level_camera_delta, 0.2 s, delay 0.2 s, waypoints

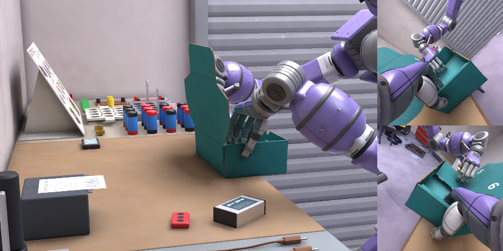R 80 360 1410, -10 99 -6, 26 -3 -97, 55, tips 15 12 124, 21 81 126, 4 82 125, -12 82 122. L 120 311 1213, -30 94 15, 21 22 -95, 28, tips 14 -24 125, 21 -67 126, 4 -65 125, -12 -66 121. Base. Camera 1197, 0 21 98, 100 1 0

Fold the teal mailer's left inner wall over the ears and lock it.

R500512500503500501504t500500500i501508500m500500500r500500500 L498530500476494493480t501488498i500506499m500502499r500506500 B500500500
